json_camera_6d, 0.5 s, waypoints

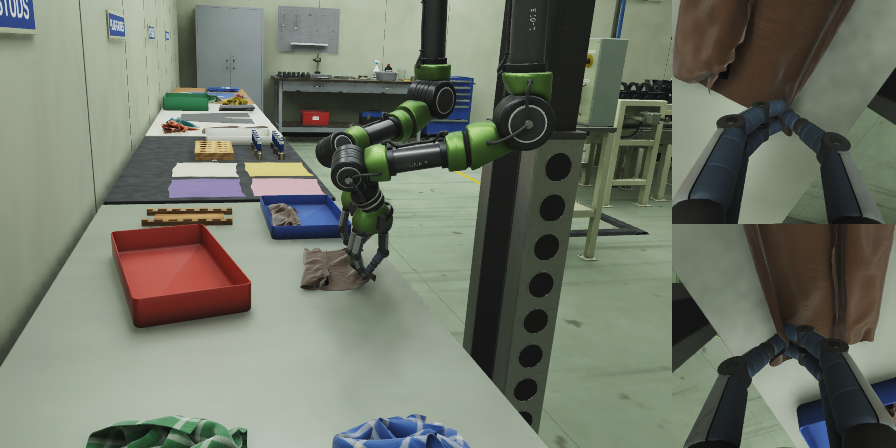R 46 48 1442, -10 96 25, -99 -11 1, 0, tips 0 -6 146, 12 5 148, -12 5 147. L 65 98 1277, -11 95 29, 90 -3 44, 0, tips 0 6 146, 12 -6 147, -12 -6 147. Base. Camera 1316, 4 -96 -29
{"right": {"position": [0.046, 0.048, 1.442], "rotation": [-0.037, 0.250, -0.968, -0.994, -0.107, 0.011], "gripper": 0.000, "thumb": [0.000, -0.006, 0.146], "index": [0.012, 0.005, 0.148], "middle": [-0.012, 0.005, 0.147]}, "left": {"position": [0.065, 0.098, 1.277], "rotation": [-0.429, -0.310, 0.848, 0.896, -0.031, 0.442], "gripper": 0.000, "thumb": [0.000, 0.006, 0.146], "index": [0.012, -0.006, 0.147], "middle": [-0.012, -0.006, 0.147]}, "base": [0.000, 0.000, 0.000]}

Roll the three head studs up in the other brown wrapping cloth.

{"right": {"position": [0.022, 0.014, 1.432], "rotation": [-0.010, 0.212, -0.977, -0.966, -0.255, -0.046], "gripper": 0.000, "thumb": [0.000, 0.019, 0.132], "index": [0.012, -0.015, 0.138], "middle": [-0.012, -0.013, 0.137]}, "left": {"position": [0.040, 0.065, 1.265], "rotation": [-0.364, -0.347, 0.864, 0.891, 0.141, 0.432], "gripper": 0.001, "thumb": [0.000, -0.019, 0.132], "index": [0.012, 0.012, 0.137], "middle": [-0.012, 0.013, 0.137]}, "base": [0.000, 0.000, 0.000]}
